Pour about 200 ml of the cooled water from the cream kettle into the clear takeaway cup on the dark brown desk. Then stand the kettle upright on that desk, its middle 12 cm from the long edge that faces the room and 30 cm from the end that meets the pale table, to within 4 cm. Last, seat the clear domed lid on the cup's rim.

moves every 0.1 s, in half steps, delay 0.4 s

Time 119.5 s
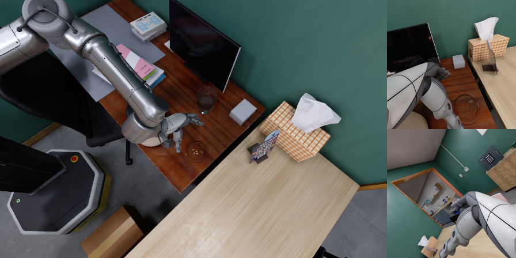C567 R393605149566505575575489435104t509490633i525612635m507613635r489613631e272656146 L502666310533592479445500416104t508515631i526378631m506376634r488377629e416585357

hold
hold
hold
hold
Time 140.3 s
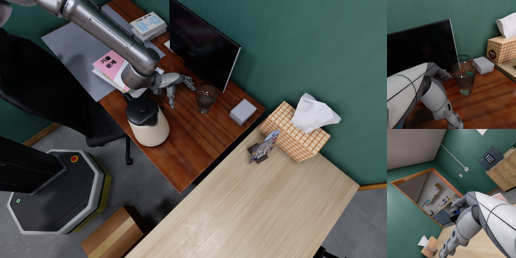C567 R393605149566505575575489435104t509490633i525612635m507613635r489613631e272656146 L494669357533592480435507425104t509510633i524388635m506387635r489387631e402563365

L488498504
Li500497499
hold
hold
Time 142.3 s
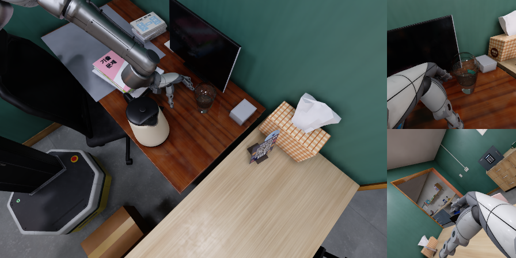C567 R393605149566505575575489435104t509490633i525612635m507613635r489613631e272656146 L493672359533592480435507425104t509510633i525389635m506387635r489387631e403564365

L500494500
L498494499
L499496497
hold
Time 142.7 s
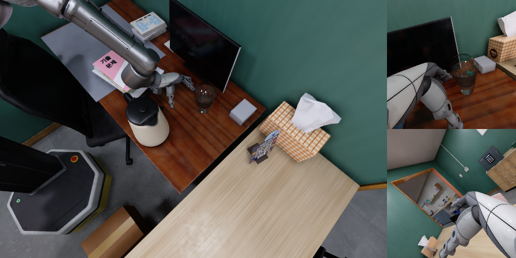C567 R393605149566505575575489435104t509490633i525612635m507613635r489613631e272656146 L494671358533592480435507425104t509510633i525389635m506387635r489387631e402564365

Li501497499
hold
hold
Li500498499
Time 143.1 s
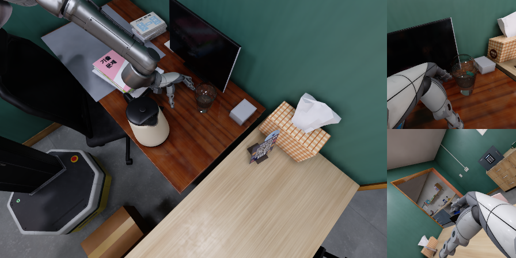C567 R393605149566505575575489435104t509490633i525612635m507613635r489613631e272656146 L494670358533592480435507425104t509510633i525389635m506387635r489387631e402564365

hold
L496498500
L495498502
L492500503i501495498
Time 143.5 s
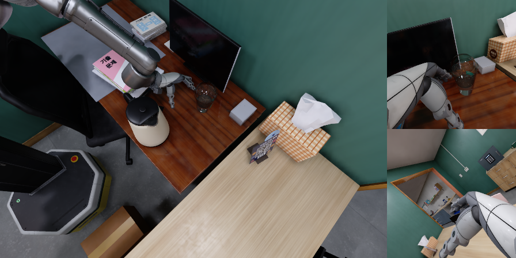C567 R393605149566505575575489435104t509490633i525612635m507613635r489613631e272656146 L494670358533592480435507425104t509510633i525388635m506387635r489387631e402564365

L492502503i501494498
L492502503
L492502503
L493502502
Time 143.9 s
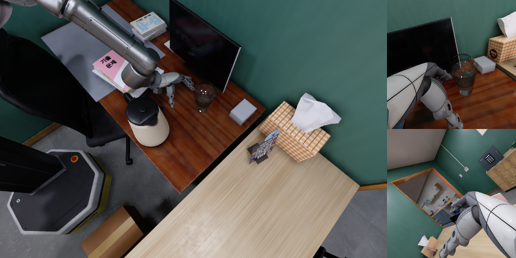C567 R393605149566505575575489435104t509490633i525612635m507613635r489613631e272656146 L494670358533592480435507425104t509510633i524390636m506387635r489387631e402564365

L496504500
L496504500
hold
Li501500499
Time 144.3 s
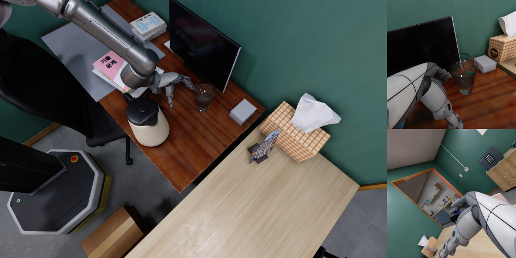C567 R393605149566505575575489435104t509490633i525612635m507613635r489613631e272656146 L493671359533592480435507425104t509510633i525386634m506387635r489387631e402563365

L498498499
Li500500499
hold
hold
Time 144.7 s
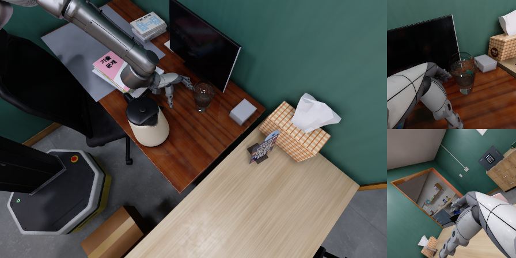C567 R393605149566505575575489435104t509490633i525612635m507613635r489613631e272656146 L492672359533592480435507425104t509510633i525386634m506387635r489387631e402564365

Li501495498
hold
L495498502i501494497
L490498505
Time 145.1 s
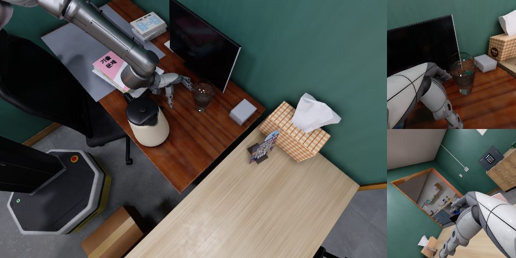C567 R393605149566505575575489435104t509490633i525612635m507613635r489613631e272656146 L492672359533592480435507425104t509510633i525390636m506387635r489387631e403564365

L484498507i501493497
hold
Li500495498
L497498501i500499499
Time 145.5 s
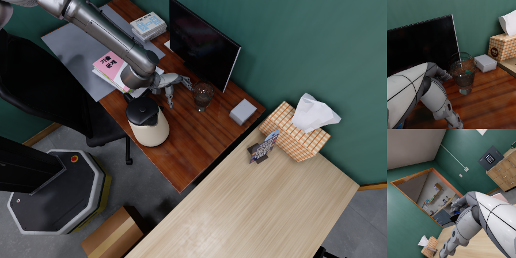C567 R393605149566505575575489435104t509490633i525612635m507613635r489613631e272656146 L492672359533592480435507425104t509510633i525390635m506387635r489387631e402564365

hold
hold
Li500497499
L496494500
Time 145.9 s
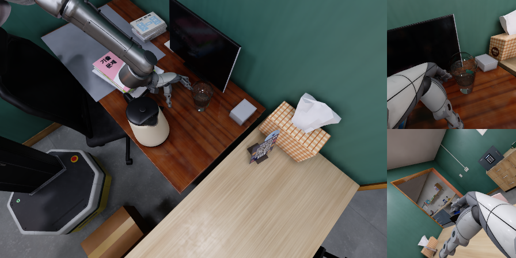C567 R393605149566505575575489435104t509490633i525612635m507613635r489613631e272656146 L491672360533592480435507425104t509510633i525388635m506387635r489387631e402563365

L496492500
L496490500
L497490501
L497490501
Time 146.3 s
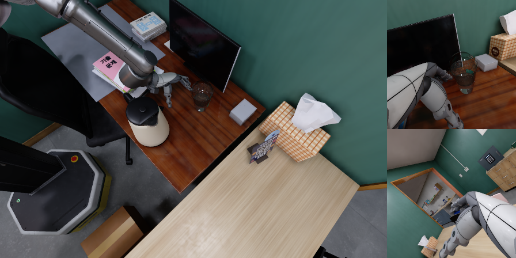C567 R393605149566505575575489435104t509490633i525612635m507613635r489613631e272656146 L491672360533592480435507425104t509510633i525391636m506387635r489387631e402563365

L496492500
L496494500
hold
hold
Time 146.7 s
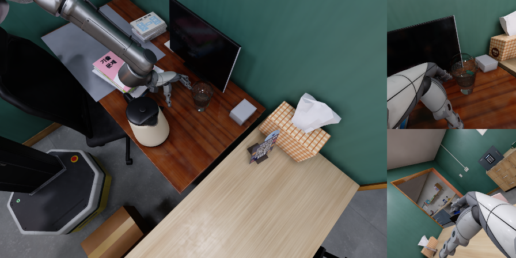C567 R393605149566505575575489435104t509490633i525612635m507613635r489613631e272656146 L490671360533592480435507425104t509510633i525391636m506387635r489387631e401562365

L498496499
L498494499
L498492499
L496492499i500497499
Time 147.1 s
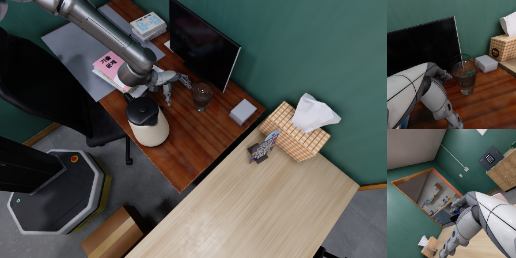C567 R393605149566505575575489435104t509490633i525612635m507613635r489613631e272656146 L490670361533592480435507425104t509510633i525390636m506387635r489387631e401561365

Li500496499
hold
Li501497499
hold
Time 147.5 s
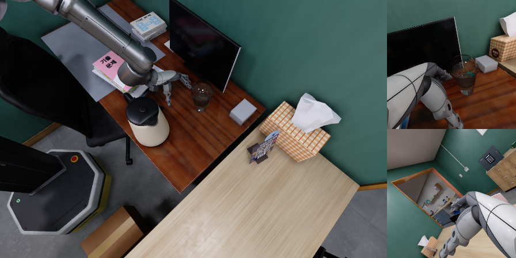C567 R393605149566505575575489435104t509490633i525612635m507613635r489613631e272656146 L490670361533592480435507425104t509510633i524390636m506387635r489387631e401561365

hold
hold
hold
Li501501500
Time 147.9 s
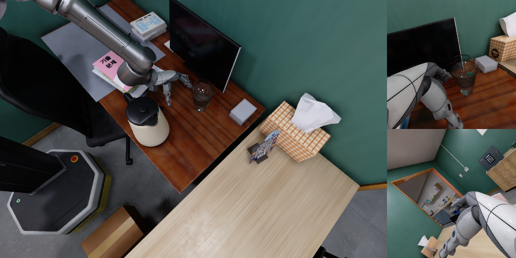C567 R393605149566505575575489435104t509490633i525612635m507613635r489613631e272656146 L490669360533592480435507425104t509510633i525386634m506387635r489387631e401561365

hold
hold
hold
hold
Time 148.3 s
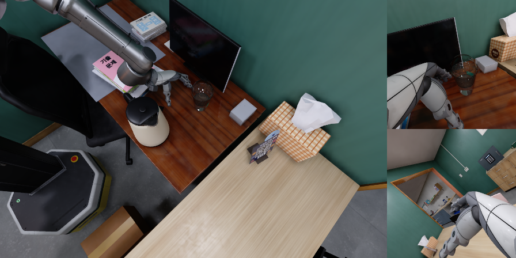C567 R393605149566505575575489435104t509490633i525612635m507613635r489613631e272656146 L490669360533592480435507425104t509510633i525386634m506387635r489387631e401561365

Li500501500
hold
hold
hold
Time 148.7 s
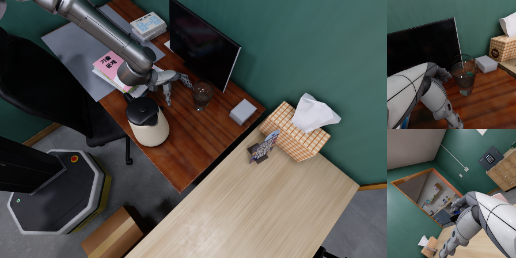C567 R393605149566505575575489435104t509490633i525612635m507613635r489613631e272656146 L490669360533592480435507425104t509510633i525387634m506387635r489387631e401561365

Li499501500
Li499503501
Li499505501
Li500506502
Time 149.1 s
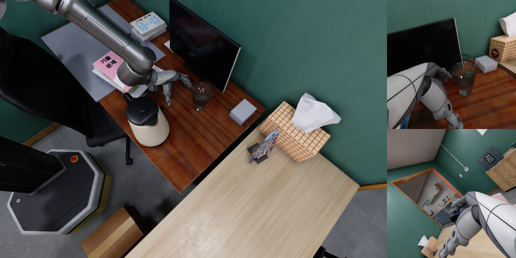C567 R393605149566505575575489435104t509490633i525612635m507613635r489613631e272656146 L490669360533592480435507425104t509510633i525388634m506387635r489387631e401561365

Li500506502
Li500505502
hold
Li501501500
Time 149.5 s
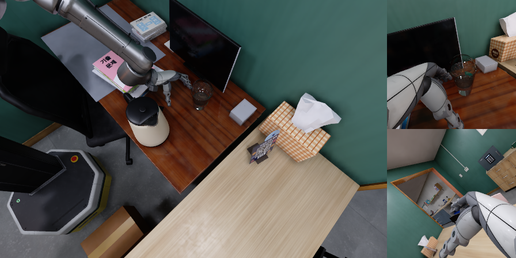C567 R393605149566505575575489435104t509490633i525612635m507613635r489613631e272656146 L490669360533592480435507425104t509510633i524392635m506387635r489387631e401561365

hold
Li501498499
Li501497499
hold
